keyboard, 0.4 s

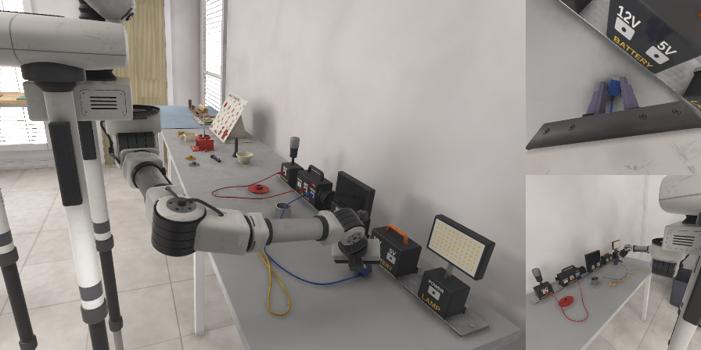R 304 519 724, 43 79 44, 89 -29 -35, 25. Base. Camera 540, 2 35 94, 100 -7 0

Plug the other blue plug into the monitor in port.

> d2 f4 s3 i6 j14
